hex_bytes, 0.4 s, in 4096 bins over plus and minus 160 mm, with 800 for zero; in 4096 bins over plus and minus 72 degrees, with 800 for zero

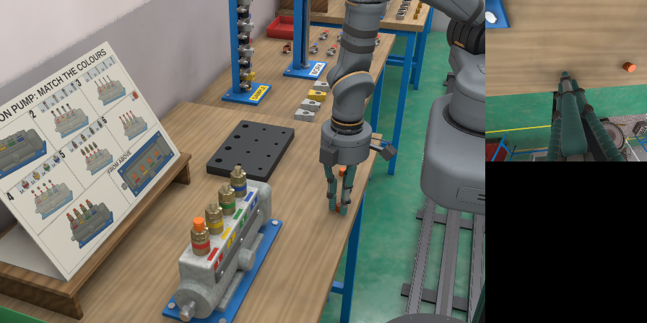R 192 735 914, 0 100 0, -32 0 95, 17. Base. Camera 1512, -2 56 83, 100 3 0

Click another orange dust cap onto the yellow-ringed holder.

8717D768C800800800EC8800800800
